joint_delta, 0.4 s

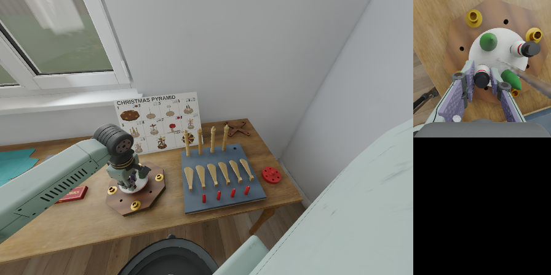R joints -67 98 82 132 91 95 72, 618 41 103, 15 15 -98, 69 -73 0, 25. Torso joints 602. Base. Head -35 43. Camera 224 -47 597, 60 -42 -68, -57 -82 0

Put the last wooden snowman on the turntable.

R499494513503513493498494
